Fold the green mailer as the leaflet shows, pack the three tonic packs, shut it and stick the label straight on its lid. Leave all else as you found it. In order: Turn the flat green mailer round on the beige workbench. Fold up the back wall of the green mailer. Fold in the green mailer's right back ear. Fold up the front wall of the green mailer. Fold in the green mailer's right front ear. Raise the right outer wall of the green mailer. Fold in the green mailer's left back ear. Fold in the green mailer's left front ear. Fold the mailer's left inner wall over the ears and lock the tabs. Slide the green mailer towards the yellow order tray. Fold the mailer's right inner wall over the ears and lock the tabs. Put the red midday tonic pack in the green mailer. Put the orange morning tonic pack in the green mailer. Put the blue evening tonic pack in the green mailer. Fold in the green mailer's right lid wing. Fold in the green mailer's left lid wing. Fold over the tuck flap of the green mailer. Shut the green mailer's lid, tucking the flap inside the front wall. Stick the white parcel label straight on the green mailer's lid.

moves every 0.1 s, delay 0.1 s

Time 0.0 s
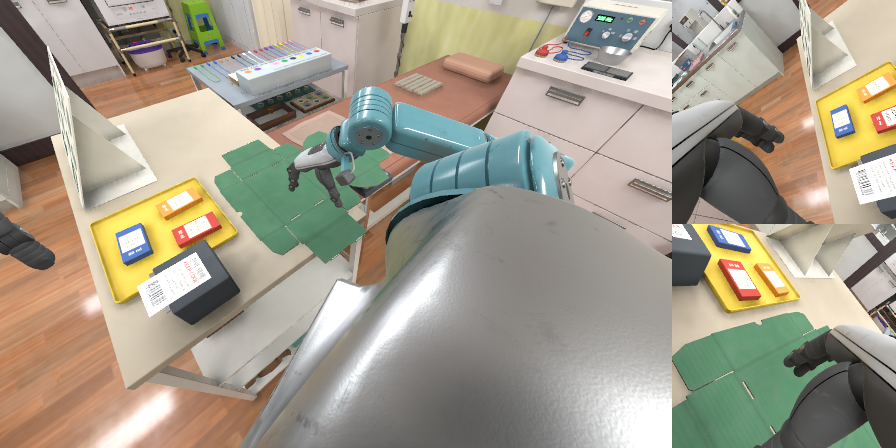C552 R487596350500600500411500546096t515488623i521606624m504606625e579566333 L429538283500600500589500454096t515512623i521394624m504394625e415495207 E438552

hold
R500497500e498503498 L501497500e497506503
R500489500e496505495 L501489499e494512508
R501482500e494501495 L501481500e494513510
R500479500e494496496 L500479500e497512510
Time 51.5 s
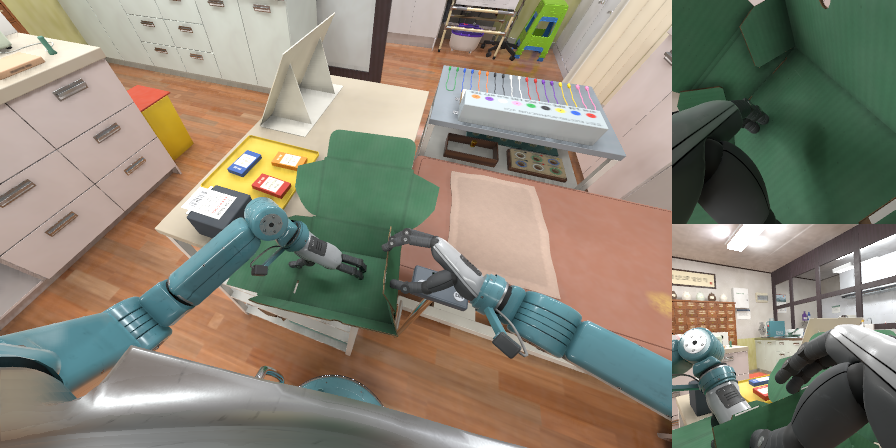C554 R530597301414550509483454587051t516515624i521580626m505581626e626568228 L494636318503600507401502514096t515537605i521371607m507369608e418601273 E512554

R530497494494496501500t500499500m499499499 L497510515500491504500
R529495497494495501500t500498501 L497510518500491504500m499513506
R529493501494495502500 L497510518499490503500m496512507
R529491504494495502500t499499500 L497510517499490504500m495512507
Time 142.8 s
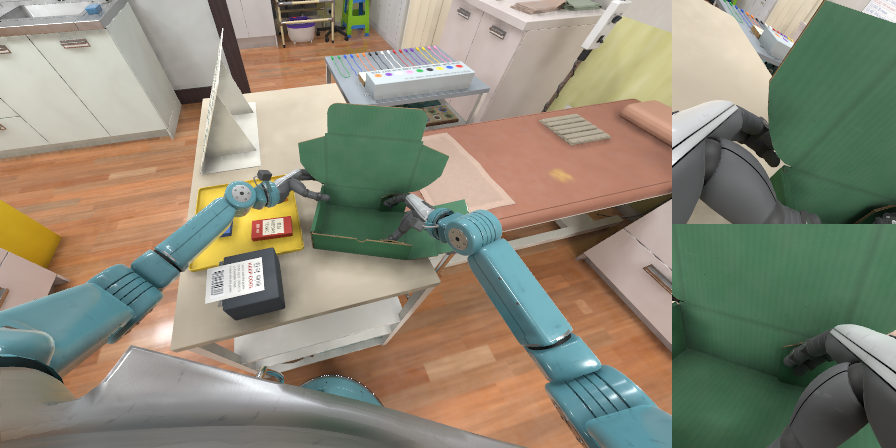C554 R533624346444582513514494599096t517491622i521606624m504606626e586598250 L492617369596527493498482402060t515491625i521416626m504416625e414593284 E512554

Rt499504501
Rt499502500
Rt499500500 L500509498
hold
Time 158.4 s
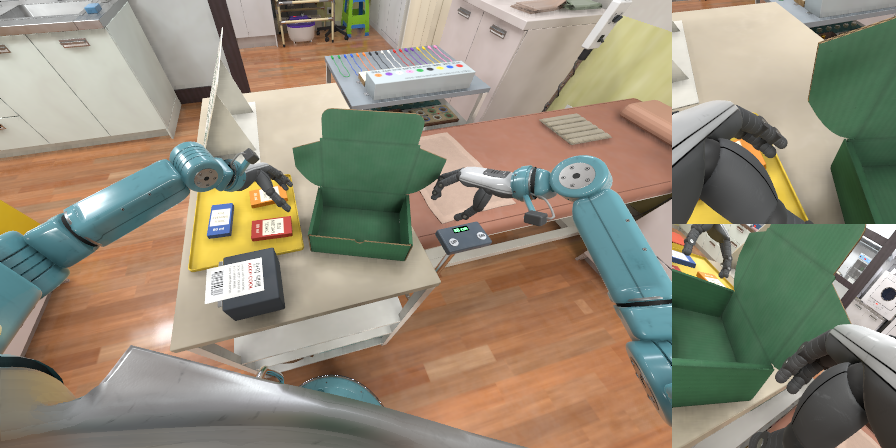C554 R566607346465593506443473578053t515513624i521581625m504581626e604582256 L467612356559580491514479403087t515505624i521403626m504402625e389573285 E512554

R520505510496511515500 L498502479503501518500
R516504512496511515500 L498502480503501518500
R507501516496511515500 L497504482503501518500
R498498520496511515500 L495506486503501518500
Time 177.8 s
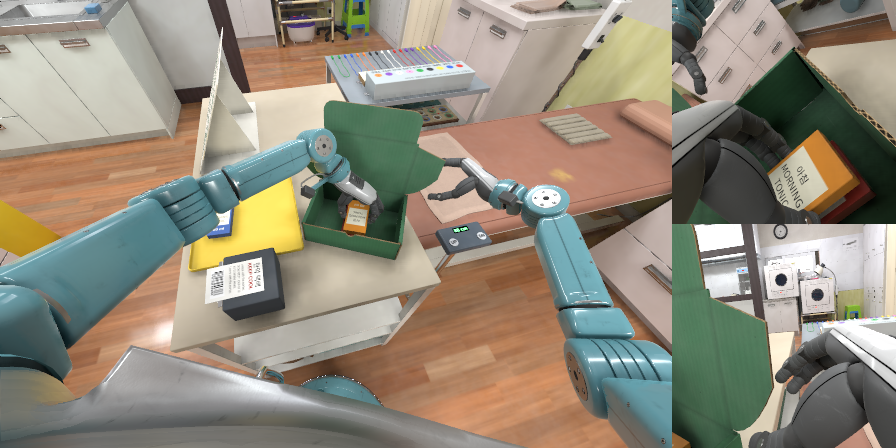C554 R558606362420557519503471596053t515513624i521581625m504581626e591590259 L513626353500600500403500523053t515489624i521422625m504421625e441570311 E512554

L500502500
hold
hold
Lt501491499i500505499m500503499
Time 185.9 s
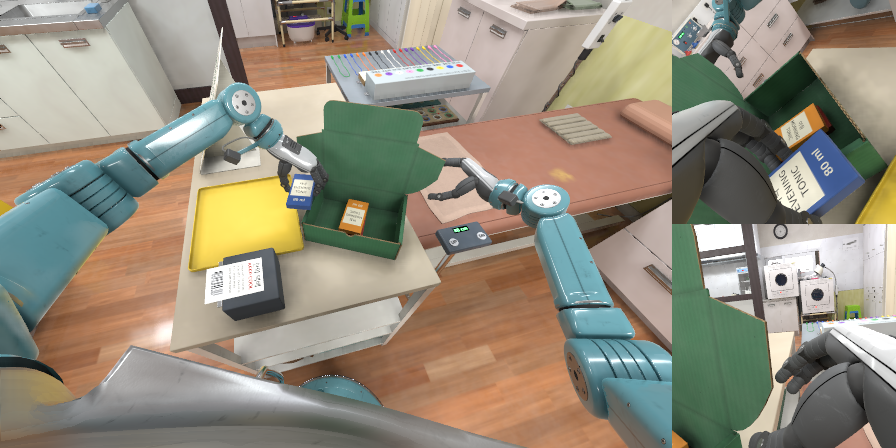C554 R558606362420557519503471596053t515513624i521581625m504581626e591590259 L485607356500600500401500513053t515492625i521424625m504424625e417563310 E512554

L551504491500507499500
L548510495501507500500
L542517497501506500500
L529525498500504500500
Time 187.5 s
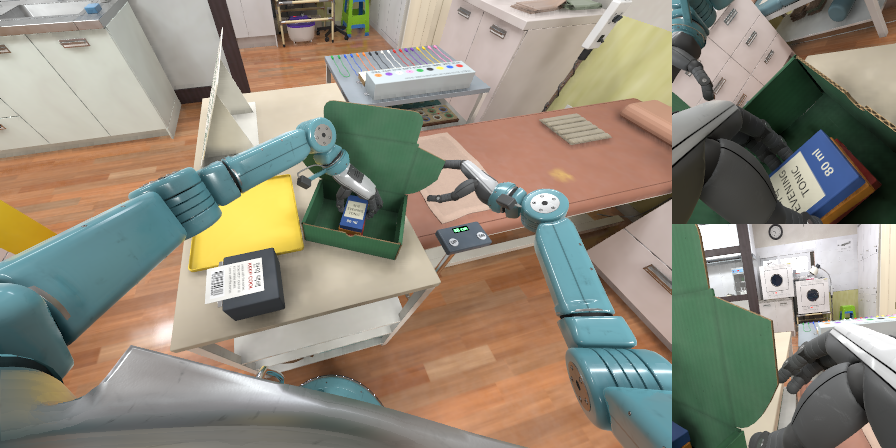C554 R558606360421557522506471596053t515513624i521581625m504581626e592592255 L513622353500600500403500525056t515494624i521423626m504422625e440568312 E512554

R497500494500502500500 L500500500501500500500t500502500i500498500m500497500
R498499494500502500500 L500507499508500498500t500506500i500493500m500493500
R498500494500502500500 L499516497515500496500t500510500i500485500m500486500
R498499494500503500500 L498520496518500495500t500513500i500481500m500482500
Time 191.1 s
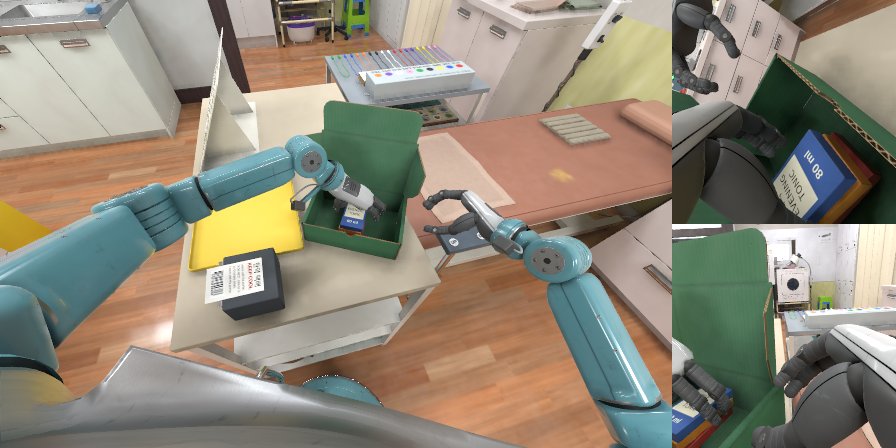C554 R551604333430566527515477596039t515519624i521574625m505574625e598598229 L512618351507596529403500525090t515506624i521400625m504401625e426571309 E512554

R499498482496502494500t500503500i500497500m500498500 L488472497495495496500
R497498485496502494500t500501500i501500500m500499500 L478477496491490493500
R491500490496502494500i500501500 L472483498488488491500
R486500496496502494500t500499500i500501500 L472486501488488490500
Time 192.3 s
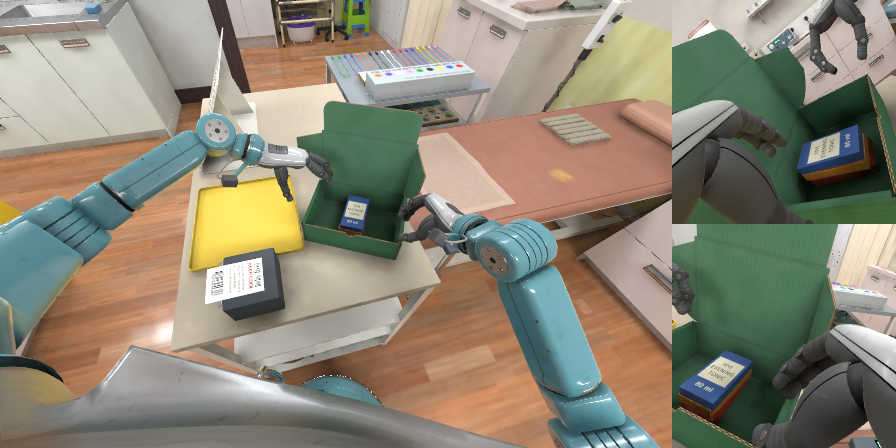C554 R534605330452585519520489597038t515520624i521573625m505573625e583603240 L479605358538593495411535470090t515506624i521400626m504401625e400571297 E512554

R482502507496502494500 L470506514488487491500
R485503510496503494500 L471509515489487491500
R489504513496502494500e491495522 L472510516489488490500
R493506516496502495500e500490524 L474511516488488490500
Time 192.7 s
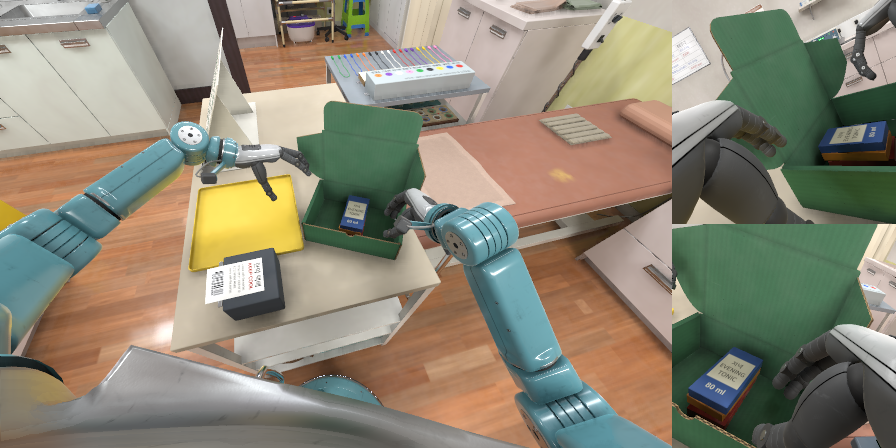C554 R528606333460590515522493597038t515520624i521573625m505573625e576602249 L467607364552585488424540449090t515506624i521400626m504401625e398573294 E512554

R496507518497502495500e504487525 L477510516488488491500
R496507518497502494500e504486524 L483507516488488492500
R496508515497502495500e505486521 L497502518489488491500
R497510512498502497500e506488516 L512497519489488491500
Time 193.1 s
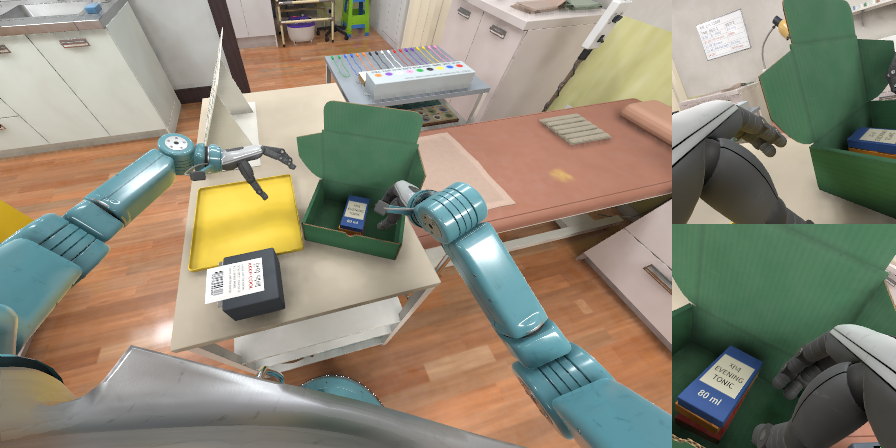C554 R526609340468594512525496597038t515520624i521573625m505573625e578596259 L461610371566574484440538430090t515506624i521400626m504401625e401575295 E512554

R499513508499501498500 L522495517489487491500
R499514504 L526494512489487491500
R498515502 L529495500489488491500
R499515501 L528497490489489492500e492506489
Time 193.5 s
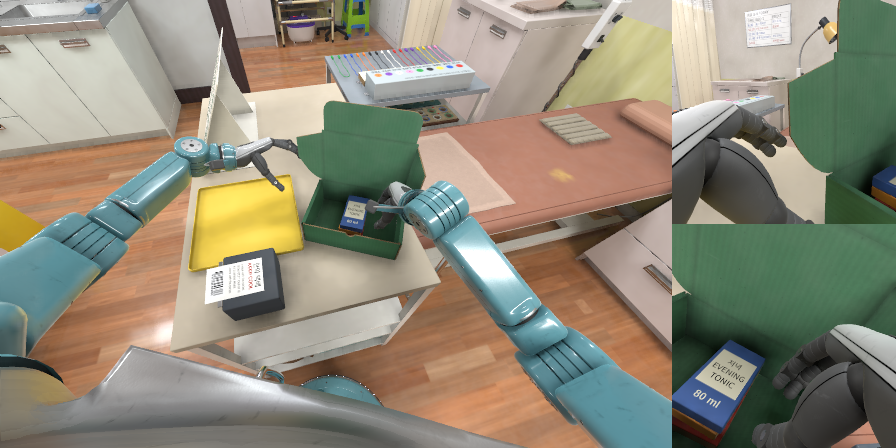C554 R525615343470595511526497597038t515520624i521573625m505573625e578595260 L472607375577562486459532415090t515506624i521400626m504401625e404577295 E512554

R499509501 L518499490493492494500e491503491
hold
hold
L500500500
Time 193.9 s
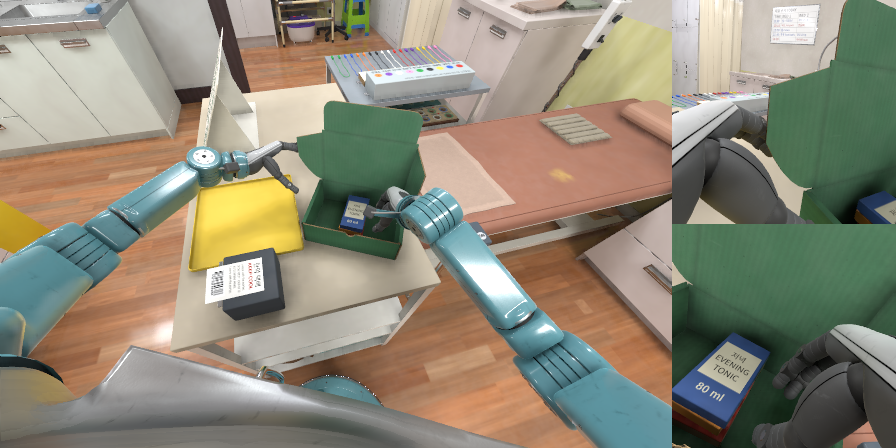C554 R525617343470595511526497597038t515520624i521573625m505573625e578596259 L477606373581557488467528410090t515506624i521400626m504401625e402578293 E512554

hold
hold
R500499499
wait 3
R499513501 Lt500494500i500505500m500506500
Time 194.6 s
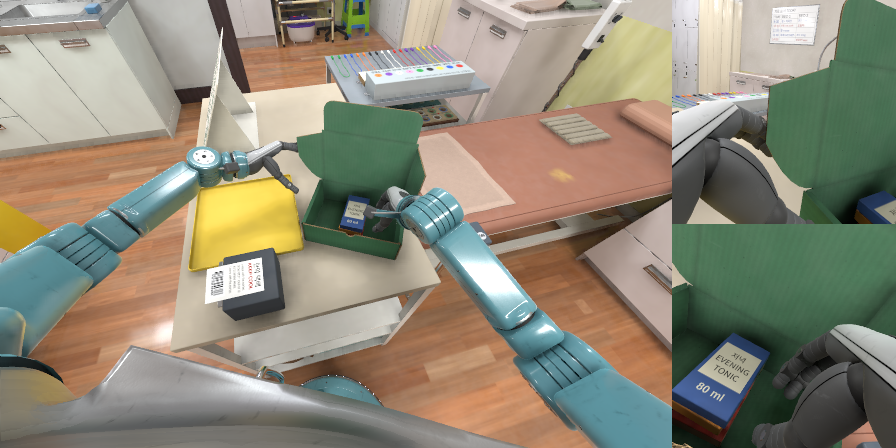C554 R525617343469595511526497597038t515520624i521573625m505573625e578596259 L477606373581557488467529410090t515506624i521400626m504401625e402578293 E512554

R499526503 Lt500489500i500511500m500511500
R498532503 L500499501t500489500i500511500m500511500
R498531503 Lt500498500i500501500m500501500
R498525503500500501500 Lt500493500i500504500m500502500
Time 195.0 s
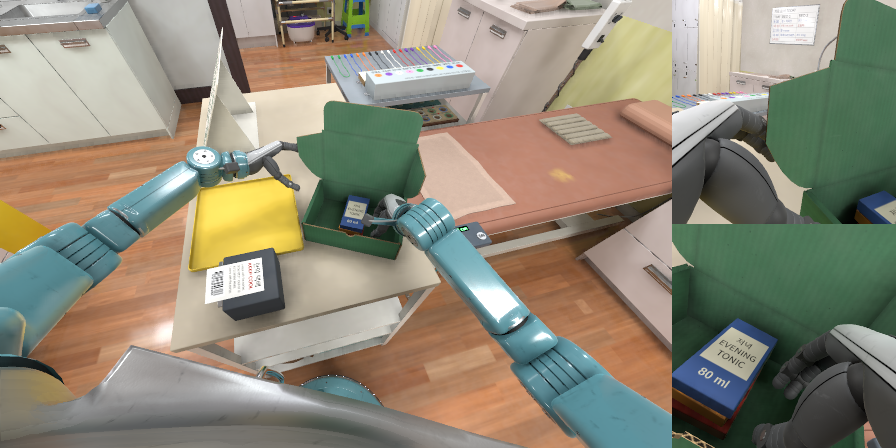C554 R524627344470595511526497597038t515520624i521573625m505573625e576598257 L477606373581557488467529410070t515496625i521411626m504411625e402578293 E512554

R499518502 Lt500499500i500499500m500501500
R499513500499500500500 L501500501t500495500i500503500m500503500
Rt500501500m499503502 L500500499t500501500
Rm499504502 L496500489t500498500i500501500
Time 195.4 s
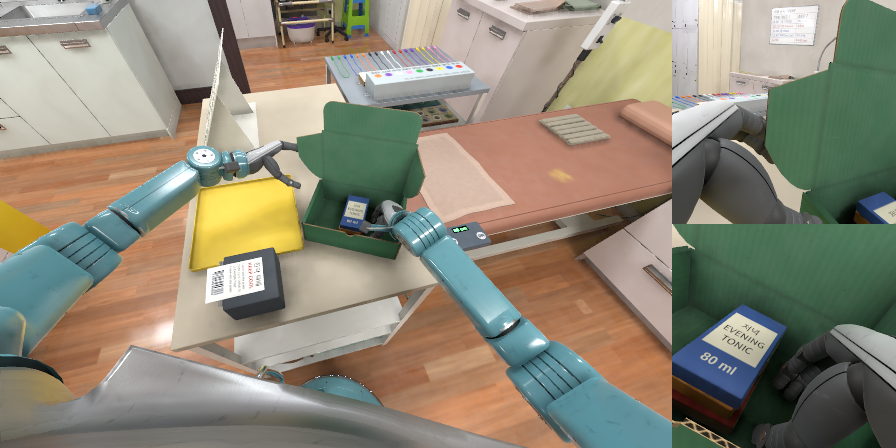C554 R524631346469594512526496597037t516520624i521573625m505570624e575598257 L477606373581557488467529410066t515493625i521411626m504412625e402578293 E512554

L492501476t500494500i500503500m500502500
Rm499506503 L494504469500501500500t500490500i500506500m500503500
L501506468
Rm499507504 L511505469t500505500i500503500m500499500
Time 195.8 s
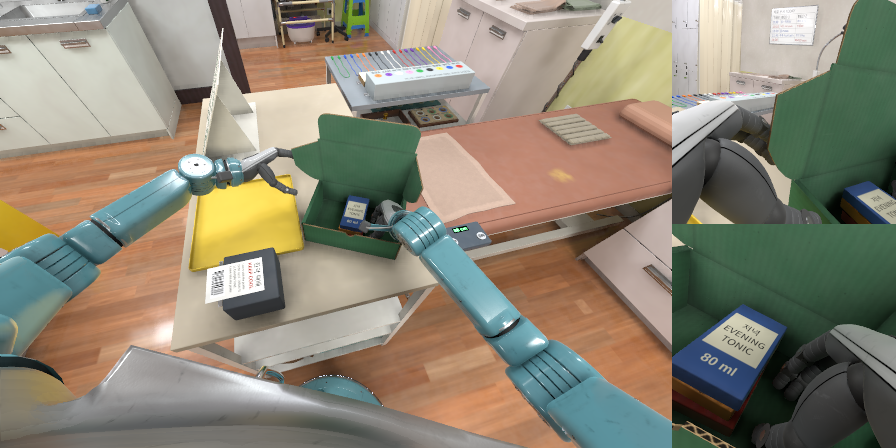C554 R524631346469594512525496597036t516520624i521573625m504570623e575598257 L475607363581557488467529410059t515486625i521411626m504414625e393578285 E512554

Rt499501501m499508504 L520503473m500499500
Rm499509504 L527500481i501503500
L533498490
Rt498500500m500510504 L535497501i502503500e511494520
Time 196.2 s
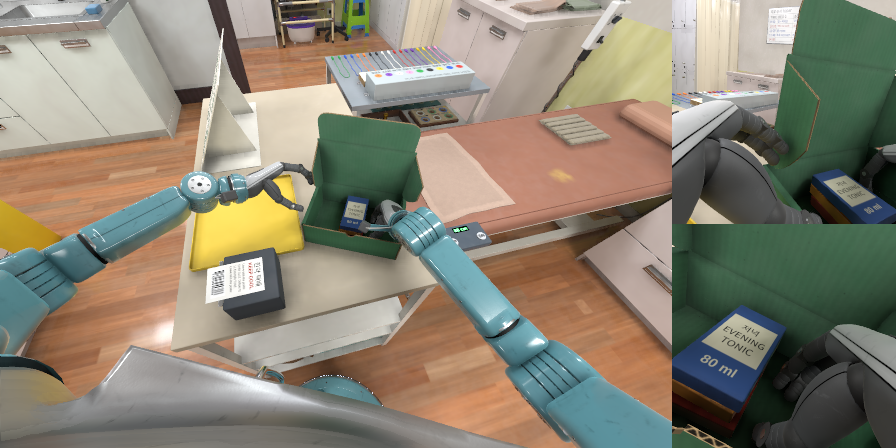C554 R524631346469594512525496597035t516521625i521573625m504570624e575598257 L483607354581557488467529410064t515492625i520413625m504413625e392578284 E512554

L533497508e515494523
Rt498499500m500511505 L520498508e511497515
L506499503i500499500m500499500e503499504
Rm499512505 L489500498i499498500e493500493
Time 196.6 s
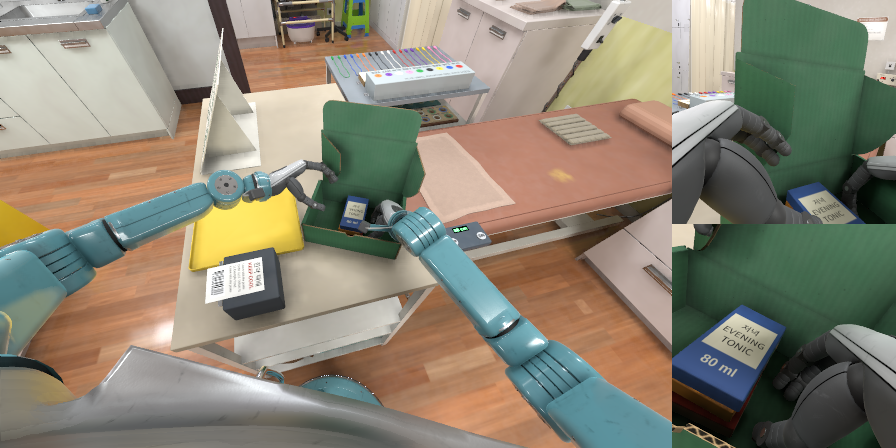C554 R524631346469594513526496597035t516521625i521573625m504570624e575598257 L494606355581557487466529410063t515493625i522415625m504414625e396576290 E512554

Rm499513505 L476501497e487500485
Rt497499500m499514505 L470501501m500498500e487501485
Rm499515505 L470501508m500499500e492502489
Rt497498500 L473501516e499503496
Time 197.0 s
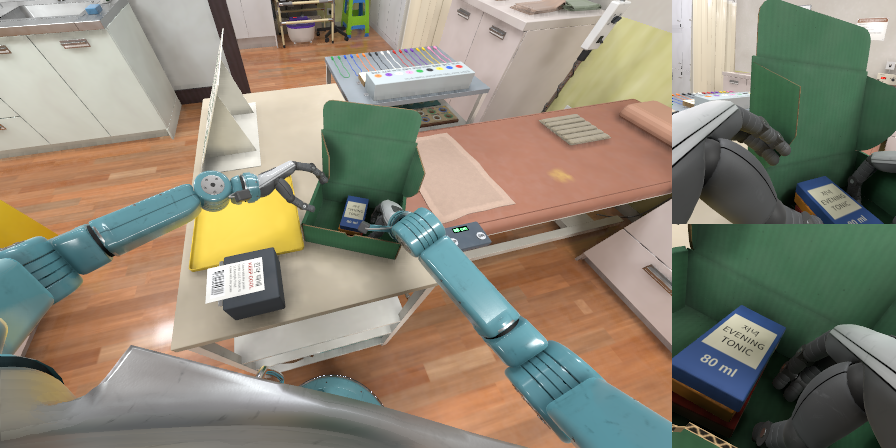C554 R524631346469594513526495596035t516521625i521573625m504570624e575598257 L482606355581557487466529410065t515493625i521414625m504413625e391576284 E512554

Rm499516505 L478497522499500500500
L486480522495501499500
Rm499517505 L492460519491502498500
Rm499518505 L495450517488502497500
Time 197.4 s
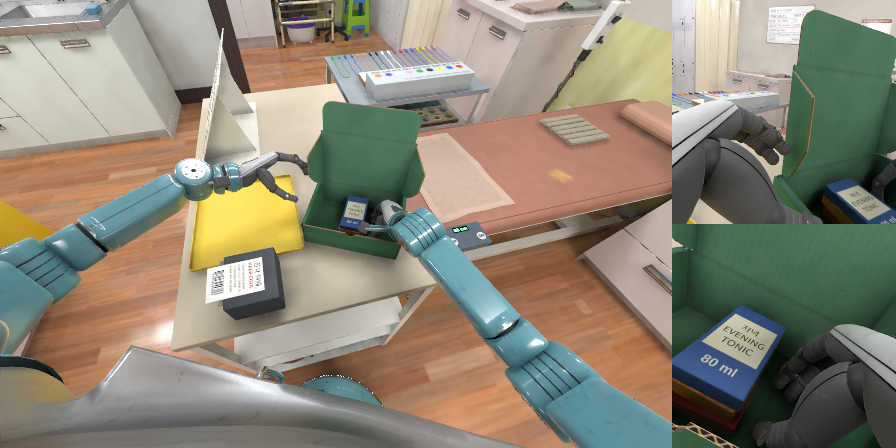C554 R524631346469594513526495596035t516521625i521573625m504570624e575598257 L476600362582555484465525410065t515493625i521413625m504413625e392573288 E512554

L497450517488502497500
Rm499519505 L504452519488502497500
Rt497497500 L512456519488502497500
Rt497497499m499520505 L524462517488503497500e520482527
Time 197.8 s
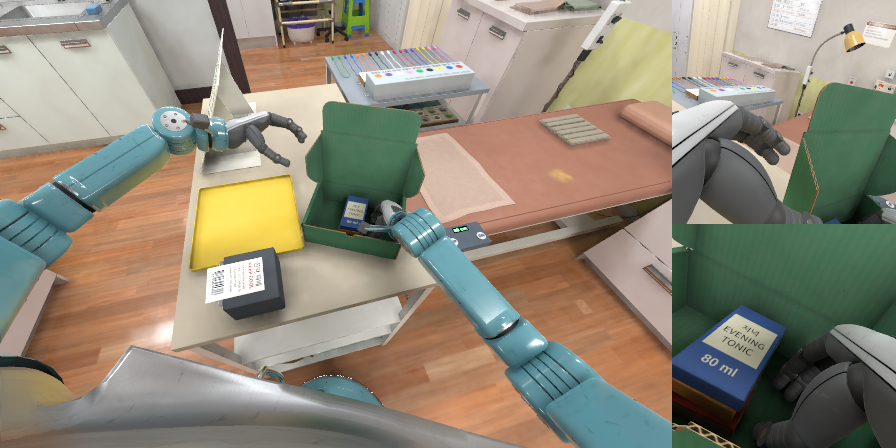C554 R524631346469594513526495596035t515521625i521573625m504570625e575598257 L476578369584548472463511408065t515493625i521413625m504413625e395564298 E512554

Rm499521505 L533469513488503497500e524484526
L541480504488502497500e524491520
Rt498498500m499522505 L542490492489502497500e517497512
L524497478493501498500e497500498
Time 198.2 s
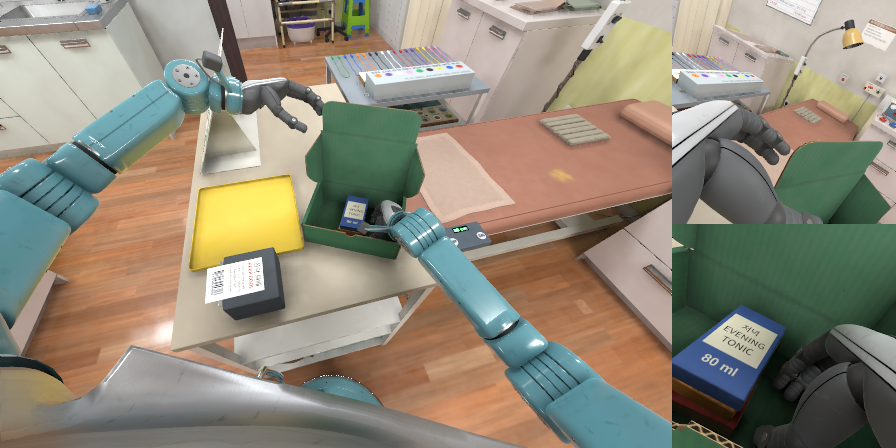C554 R524631345469594513526495596037t513520624i521573625m504571625e575599257 L490566371584538461460496409065t515493625i521413625m504413625e404559307 E512554

Rt499499501 L503499468e477500485
Rt500499501m499523505 L490502464e468499478
L489505463m500501500e469498476
L491509464e472498476
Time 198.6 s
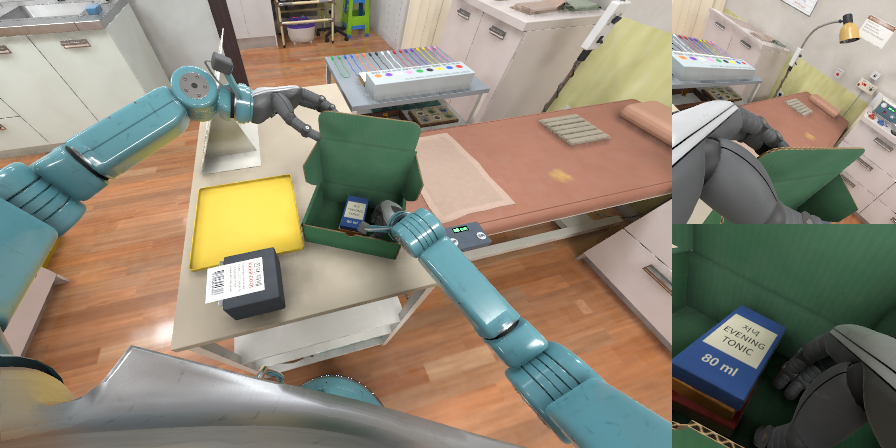C554 R524630345469594513526495596039t513520624i521573625m504574625e575598257 L492566355584536460460493409066t515493625i521413625m504411625e393558299 E512554

Rt501499500 L491513465e475498476
R501514499t501500500 L492521469m500504500
L493528475m500505500
Rt501501500m499515503 L496538484m499508500
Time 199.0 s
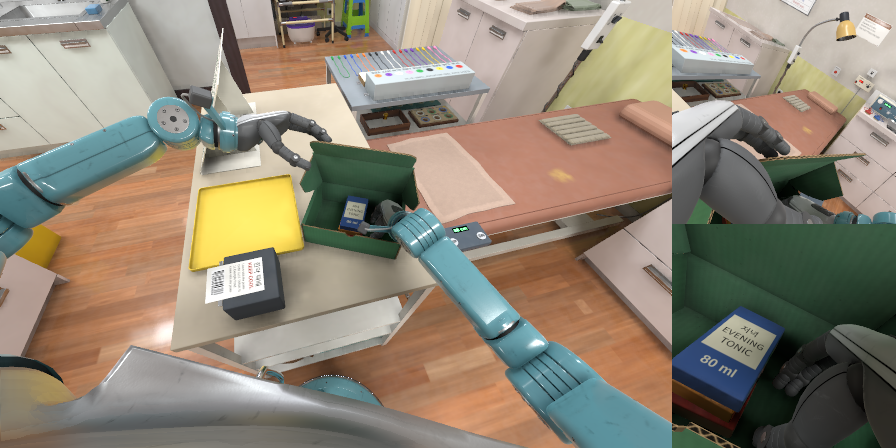C554 R524630346469594514526494596042t514519624i521573625m504578626e575599257 L488572342585535461460495408068t515493625i521413625m506407625e384559290 E512554

Rm499514503 L499542492m498510500
Rt501505500i500497500m499502501 L500530498m498512500
Rt501510498i500494499m500496499
Rt501515497i500491498m500493498 L500506503
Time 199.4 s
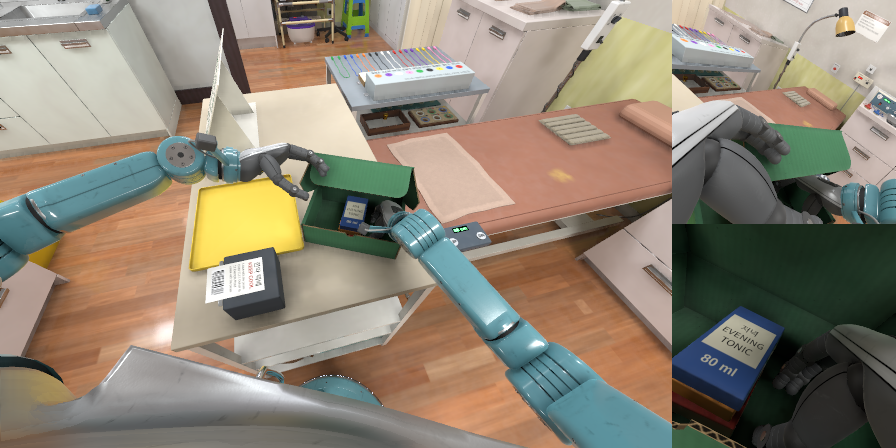C554 R524631346469594514526494596039t515521624i521572625m505579626e575599257 L488582339585535460459495409063t515493625i521413625m507417625e384563287 E512554

Lm497500500
Rt500505499i500498499 Lm497498500
Rt499489502i500508502m499496502 Lm497497500
Rt499485503i500511502m498498503 L500501503t500499500i500503500m497504500
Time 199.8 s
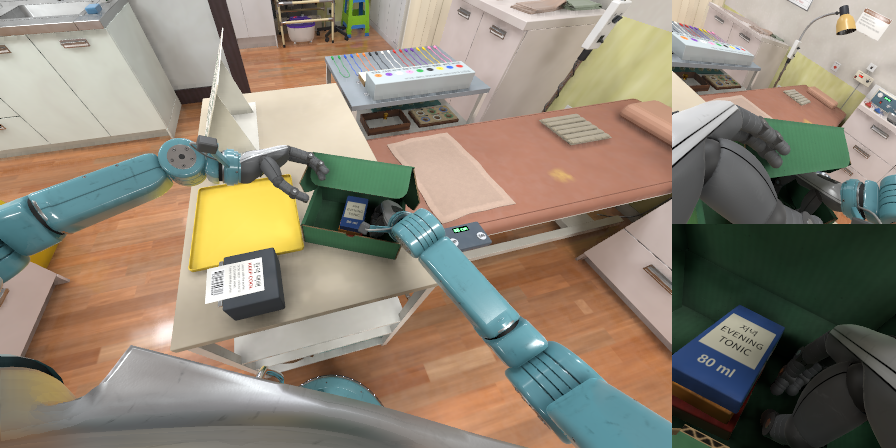C554 R524631346469594514526494596022t516533622i521565624m506576623e575598257 L488583339585535460459494409062t515493625i521413625m506418625e384563287 E512554

L501488508t500493500i500509500m498505500
R500511496t499488501 L502475514499500500500t500489500i500512500m499505500
R500511496t499489501 L501472523t500500499i500501500m500501500
R501508496t499490501m498498502 L499477531t500496500i500502500m500504500
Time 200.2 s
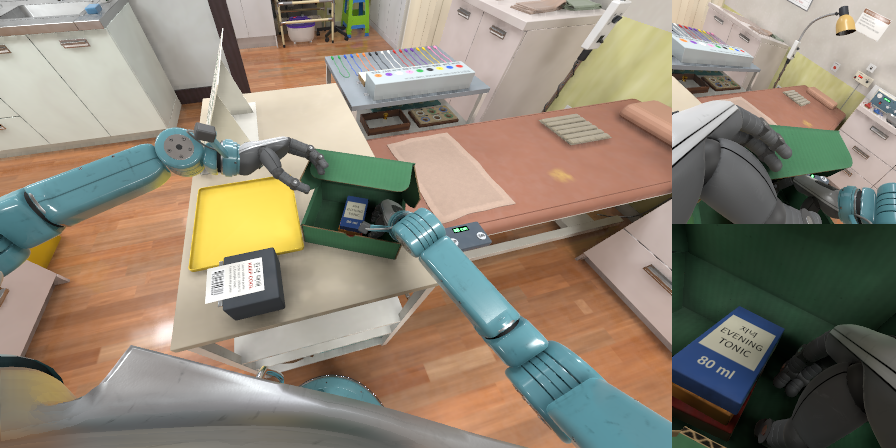C554 R524631346469594514525494597039t516522624i521575625m505576625e575598257 L488576342584535460459494409048t515486625i521422625m504423625e386561290 E512554

R502495494 L497481535t500493499i500504499m500505499e515495519
R503480493t499495500e508495504 L494485536t500489499i500508499m500505499
R503466495t500502500 L483489531t500490498i500507499
R503461495t500504500m501500499 L475494525t500492499i500506500
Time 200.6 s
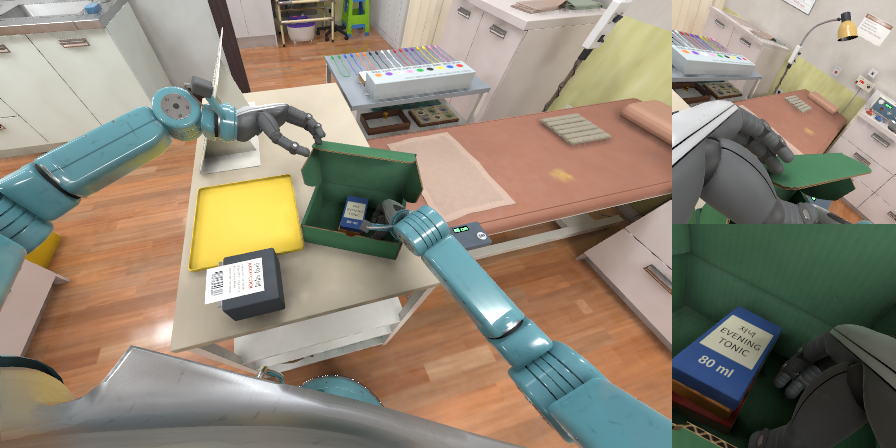C554 R525625344469594512526497597046t515514625i521575625m503574627e578597258 L486568356584535459459493409037t515479624i521426625m504428624e391559297 E512554

R502461496m501501499 L480503519505499499500t500504501i500498501m500497501
R503464493500499501500 L491511514509499499500
R505470479503497505500t500502499 L497516511511500499500
R510479464507495510500 L497516511512500498500i500498500
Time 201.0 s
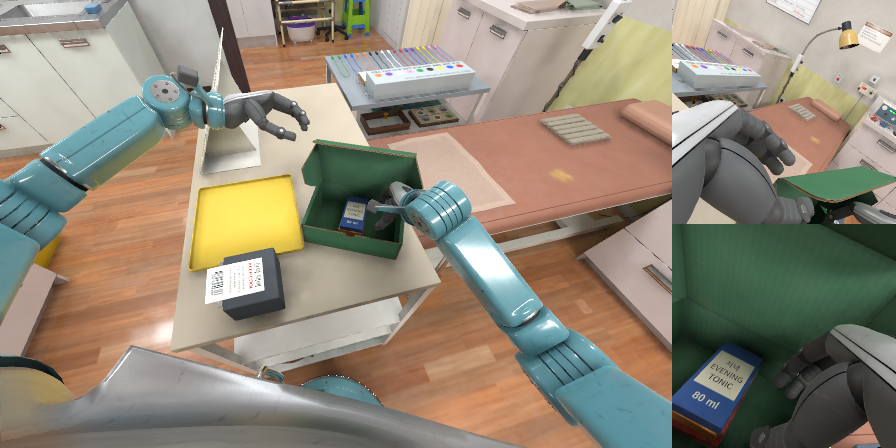C554 R526609341468594512525496597042t515517625i521575625m504575626e581595259 L479570364585537463459501409039t515480624i521426625m504426625e394562297 E512554

R524487465509494512500e541505454 L498516511512500498500
R539492475509493512500 L498516512511499498500
R550495483509493513500 L498516512511499498500
R552496488509493513500 L498516512511500498500
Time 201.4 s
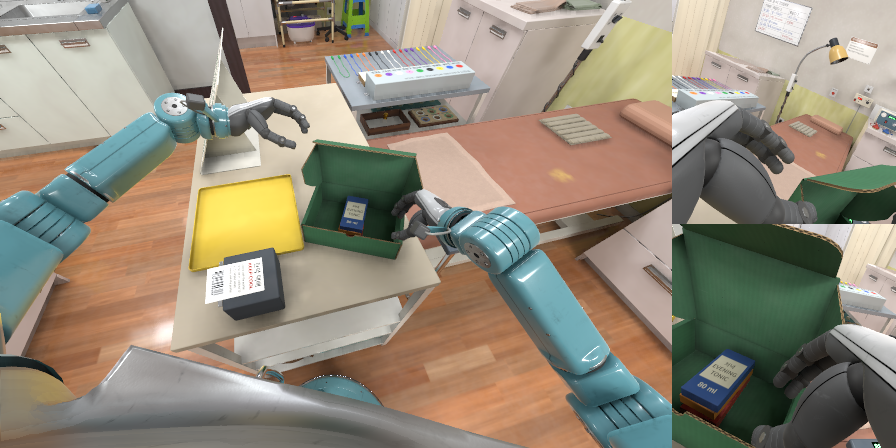C554 R537604328451585519517488598041t515519624i521575625m504575626e600595238 L478577369586541470460518410041t515482624i521425625m504425625e398569297 E512554

R547491501509493512500 L497515512511500499500
R541487516509493512500 L497516512511500499500
R535483530509493513500 L497516512512500498500
R530480538509494513500 L498515512511500498500
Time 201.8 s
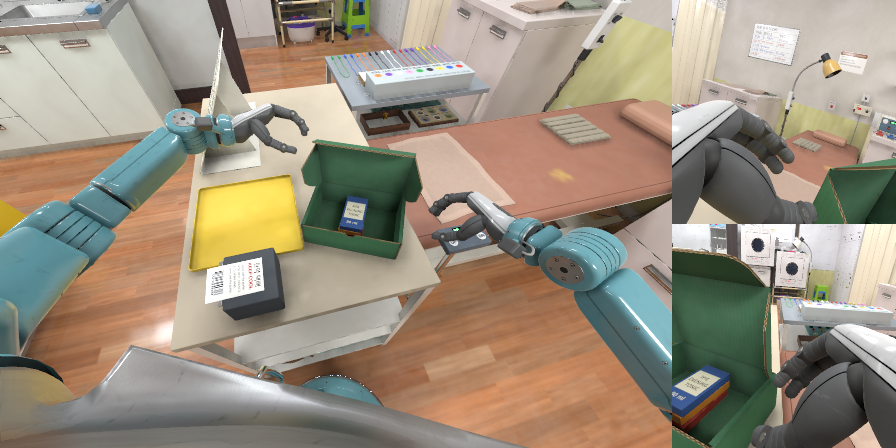C554 R556599331435572524510477597041t515519624i521575625m504575626e614584232 L477584374587543477460534415041t515482624i521425625m504425625e404574298 E512554

R519481541509494514500 L499510507507500499500
R506483540510493514500
R494485539511493514500
R488487536510493513500
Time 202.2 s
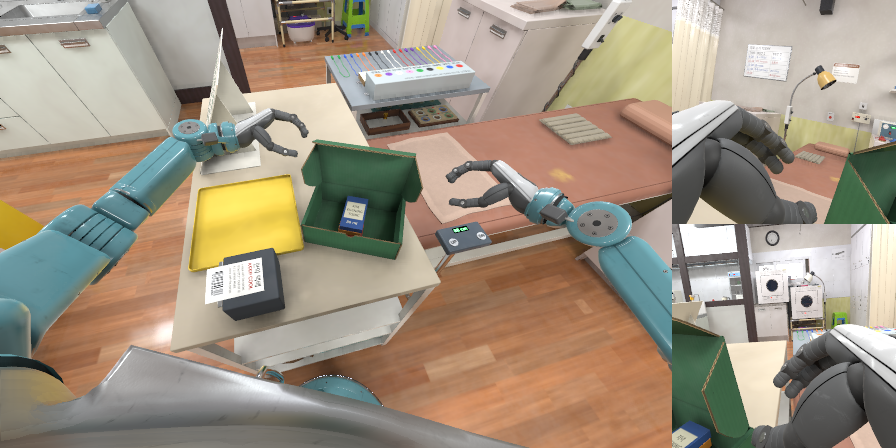C554 R561590348420554525506466594041t515519624i521575625m504575626e608585245 L476587377588544480461542418041t515482624i521425625m504425625e407575299 E512554

R490493523507496508500
R496497508503499503500
hold
L500500500
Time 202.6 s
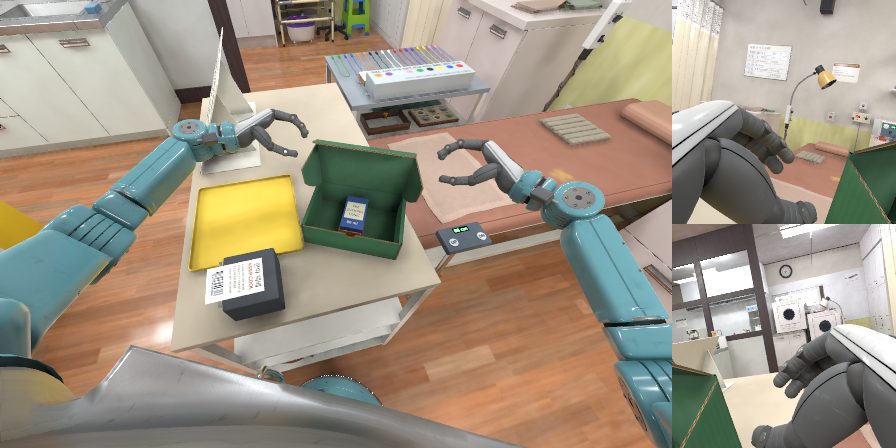C554 R558587356413543525506459591041t515519624i521575625m504575626e602587252 L476587377588544480461541418041t515482624i521425625m504425625e407575299 E512554

hold
hold
R500501500
R494500498500499500500 L504500494500499500500
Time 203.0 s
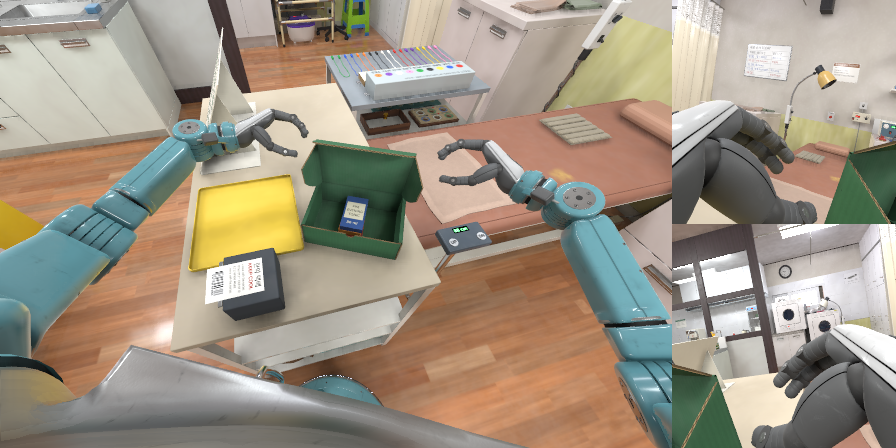C554 R558587356414544525506459591041t515519624i521575625m504575626e602587252 L476587377588544480461541418041t515482624i521425625m504425625e407575299 E512554

R482500495500498500500 L510499484500498500500
R475499493 L515499478500498500500e483505484
R474499494500499500500 L517499480500498499500
R476500498500499500500 L518499485
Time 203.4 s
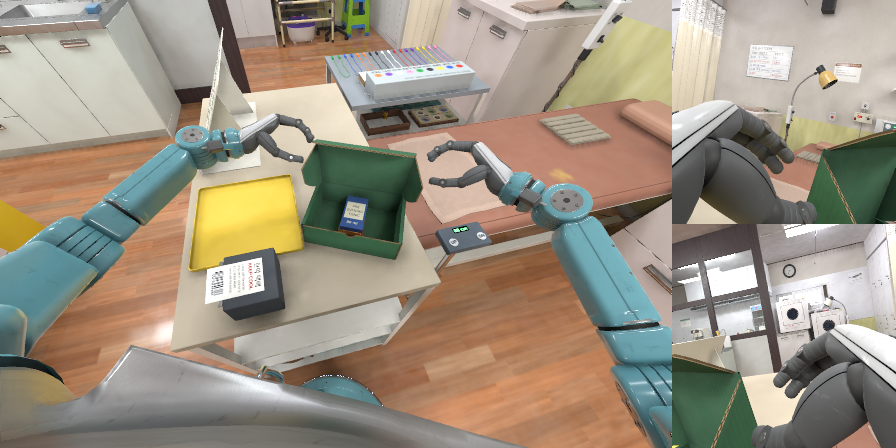C554 R550586354413544523504459591041t515519624i521575625m504575626e601588251 L482586370588544483463542417041t515482624i521425625m504425625e402577294 E512554

R478501502 L519500490
R481501502 L517501493
R483502499 L514503492
R487504493t500500501 L509505488
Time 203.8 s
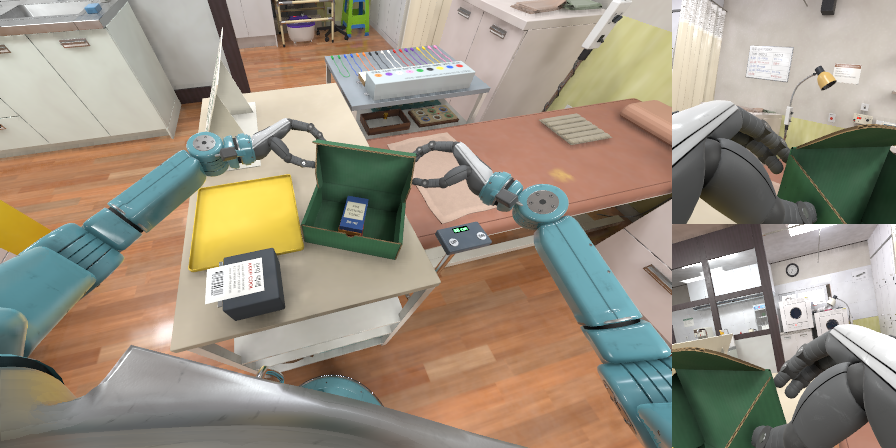C554 R541587354413544523503459591041t515519624i521575625m504575626e599589252 L489587366589543483464542417041t515482624i521425625m504425625e403579292 E512554

R491508487 L503507484
R494511483t501500501 L498510483
R496512483t501500500 L496512483
R497514484 L496515484
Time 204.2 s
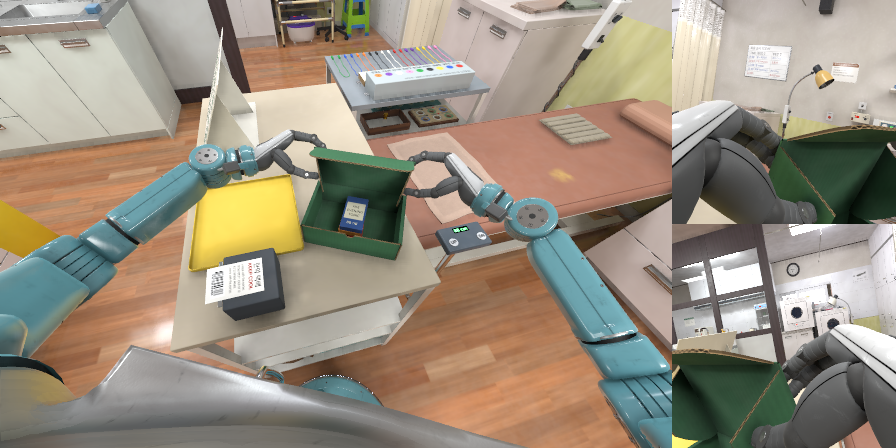C554 R538591348413544523504459591042t515518625i521576626m504575626e599592247 L489591359589543483464542417042t515482624i521424625m504425625e400581287 E512554

R497517486 L497517486
R496519488i500499500 L498519488
R497519490 L498519490i500502500e498506491
R498520491 L498520491e499506491
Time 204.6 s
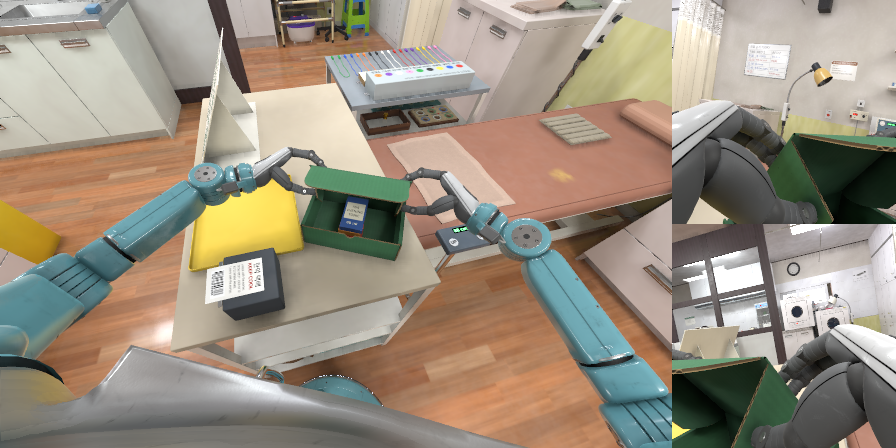C554 R537599342413543523503459591043t515518625i521575626m504577626e598595241 L487599353589543483464542417043t515483624i521425625m504423626e399585282 E512554

R498521491m500498499 L498521491i500501500
R498516493 L499516492t501498500
R498508496m500497499 L499509496i500499500m499503499
Rm500497499
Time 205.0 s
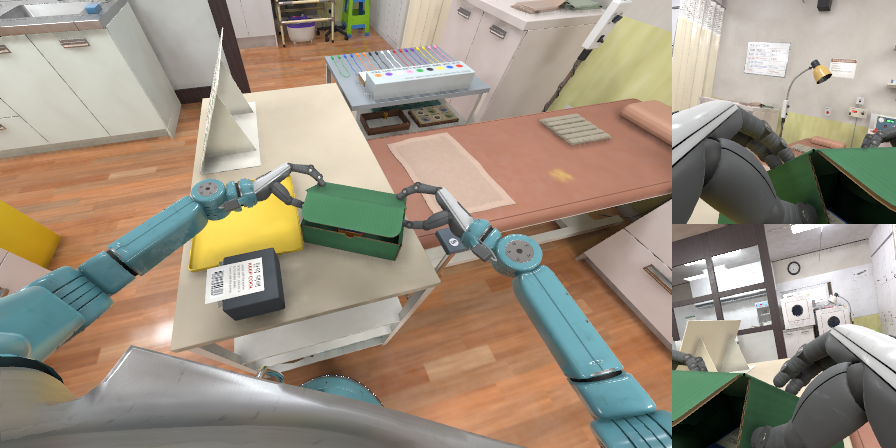C554 R537604340413543523503459591043t515518625i521575626m504577625e595598238 L487604351589543483464542417043t515483625i521425625m505423626e399587279 E512554

Rt502501499 Lm499504499
R500501500m500496499
Rt502502500 Lt501497500
Lm499505499
Rt501497500i500504500m500500499 L493498502t502503500i500495500m499499500
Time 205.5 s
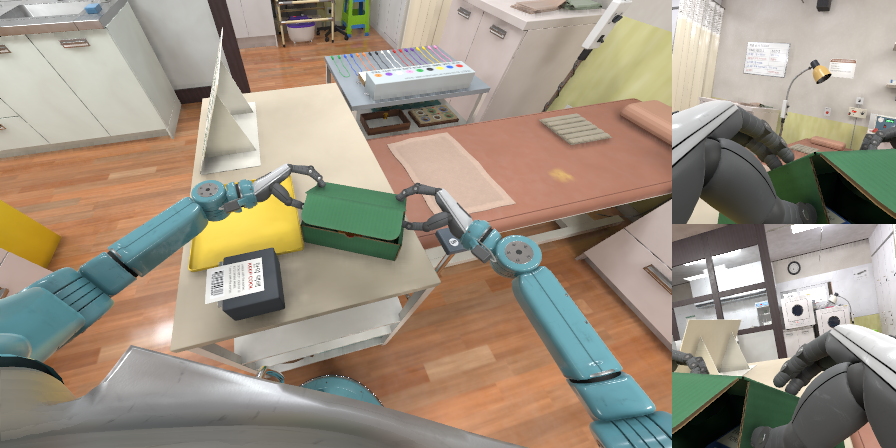C554 R537604339413543523503459591043t515518624i521575626m504577625e595598238 L487604351589543483464542417043t515482625i521425625m504423625e399587279 E512554

Rt501496500m500501500 L480494505t502504500
Rm499501500 L471489507499500502500t501505500m500498500
Rt501497500m499501500 L472486506498501504500m500497500
L481483504498504507500t499502500m501498500
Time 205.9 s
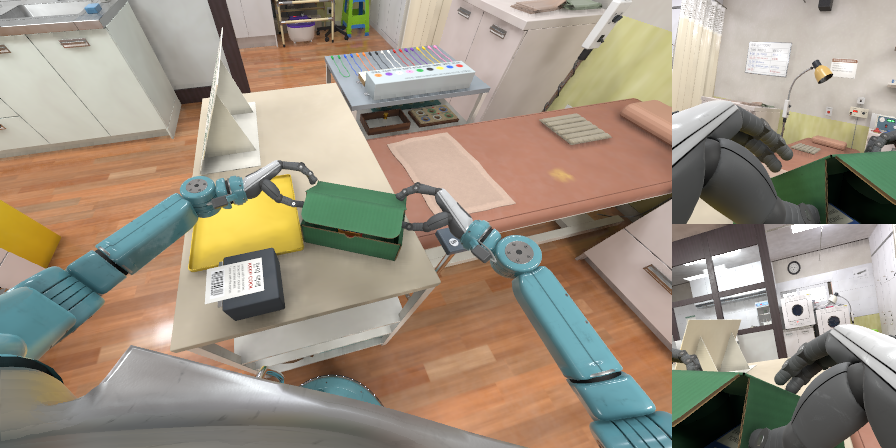C554 R537604339413543523503459591049t516515624i521579626m504579625e595598238 L478601353588545483463541417050t516486625i521420625m503422625e394583279 E512554

L492481501496507511500m501498500
Rt500499500 L498478499495509515500t499500500
L500478498495509516500
L500478498495509516500
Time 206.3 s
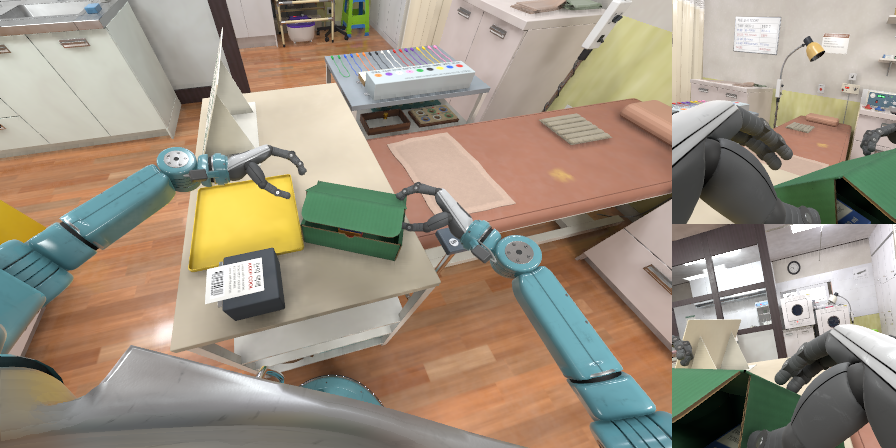C554 R537604339413543523503459591051t516513624i521579626m504580625e595598238 L474593352576558471448528419052t515487625i521420625m504420625e389570287 E512554

L501478498495509516500
Rm500498501 L502479498496509517500
Rt499501501 L504481496496508516500
L513484493500504515500
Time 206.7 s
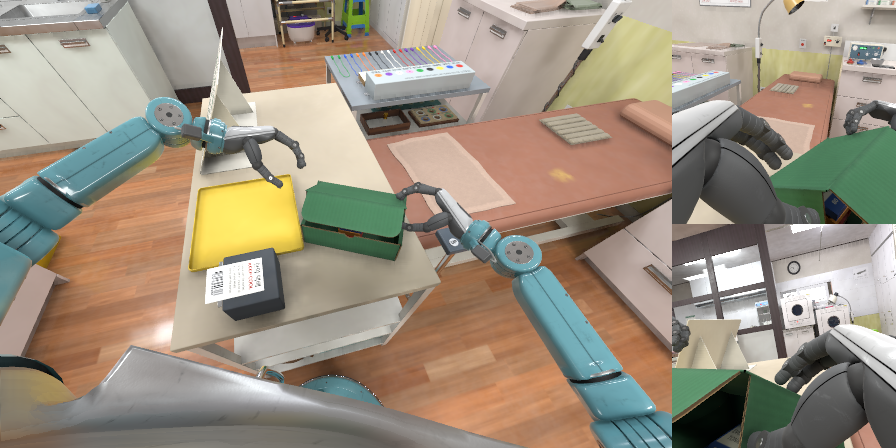C554 R537604339413543523503459591052t516513624i521579626m504580626e595598238 L474584350554572457433506426052t515487625i521420625m504419625e391560296 E512554

L525489489506499513500e503483511
L535493484511495512500e504487509
Rt500502500 L540496482513493511500e508492510
Rt500502499m499498499 L543497482514492510500
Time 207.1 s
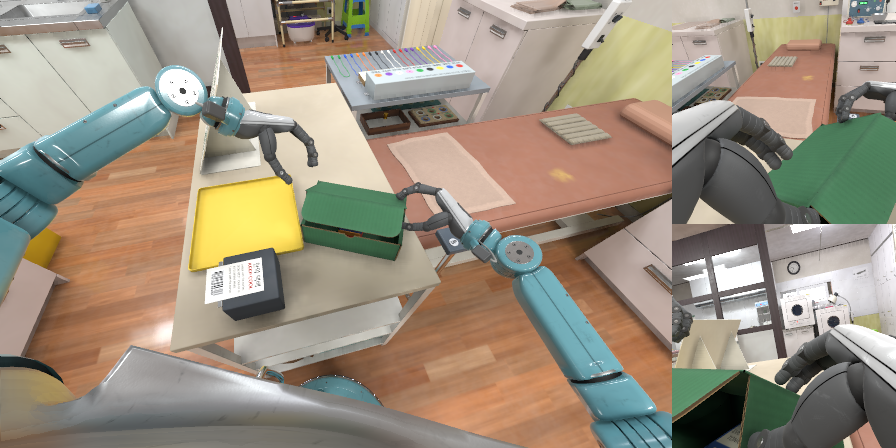C554 R537604339413544523503459591051t515513625i521579626m504580626e595598238 L485581346542585467435502424052t515487625i521420625m504419625e393555300 E512554

L544497482515492510500
L543497482515492510500
L542498482514492510500
L540503483514492510500
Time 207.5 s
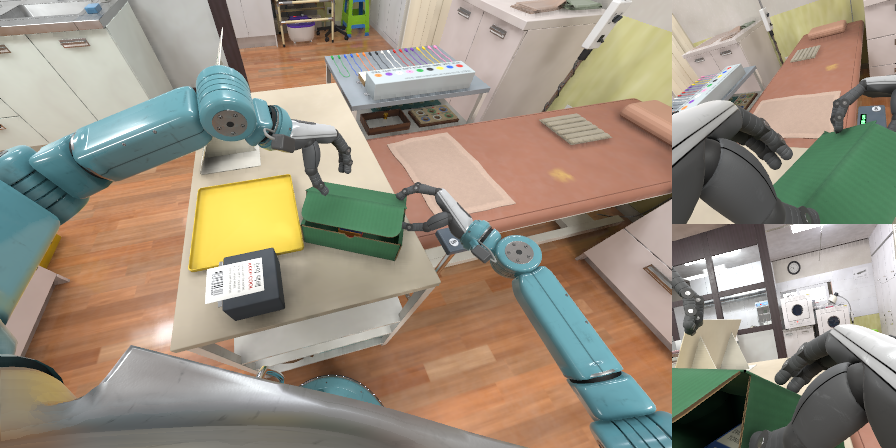C554 R537604339413543523503459591050t515514624i521579626m504580625e595598238 L503581339530595490443510419052t515487625i521420625m504419625e407555309 E512554

Rm500497500 L537509483515492510500
L534513483515492510500
L533516483515492510500
L525516487511494508500
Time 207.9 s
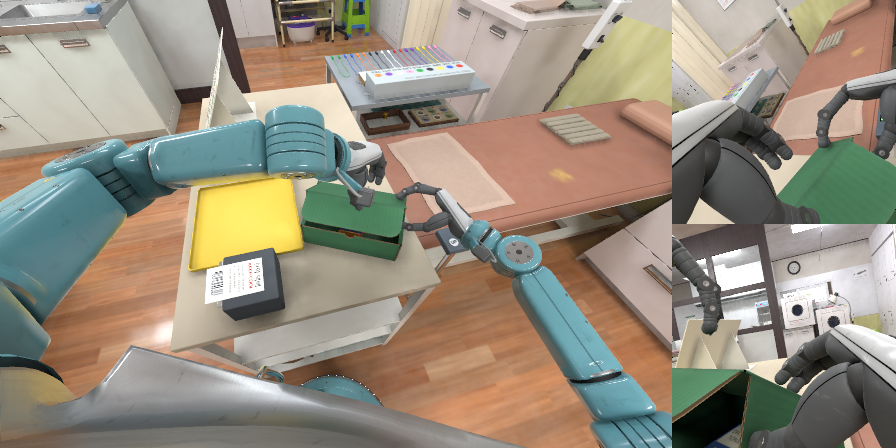C554 R537604339413544523503459591050t515514624i521579626m504580625e595598238 L518585333516598513450519415052t515487625i521420625m504419625e429559315 E512554

L512514493506497504500e521504501
Rt501501500m500497499 L502513498
L499513500
R507497501 L500512501
